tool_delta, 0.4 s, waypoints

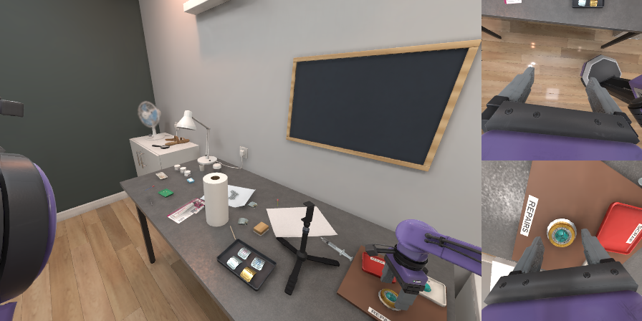R 455 573 381, 0 100 0, 17 0 99, 68. L -393 192 298, 27 92 27, 64 3 -77, 94. Base. Camera 628, 0 38 93, 100 0 0

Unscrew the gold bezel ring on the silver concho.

R500500516500500500500 L500500500 B500500500
